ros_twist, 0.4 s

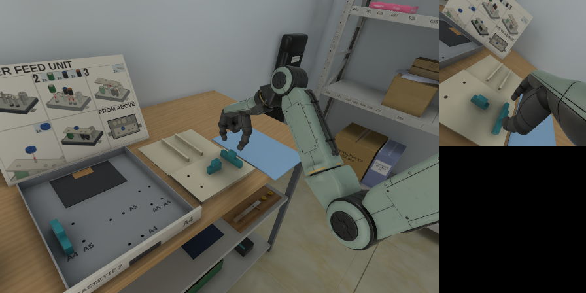R 621 150 98, 0 1 -100, 88 47 0, 30, tips 19 22 149, 20 90 150, 8 52 90, -13 48 79. Camera 13 434 507, 78 -31 -55, -30 -95 12

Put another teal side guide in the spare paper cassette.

twist: {linear: {x: 0.010, y: -0.019, z: -0.021}, angular: {x: 0.00, y: 0.00, z: 0.00}}
gripper: {position: 0.029}
thumb: {thumb_x: 0.000, thumb_y: 0.000, thumb_z: 0.000}
index: {index_x: 0.000, index_y: 0.000, index_z: 0.000}
middle: {middle_x: 0.000, middle_y: 0.000, middle_z: 0.000}
ring: {ring_x: 0.000, ring_y: 0.000, ring_z: 0.000}
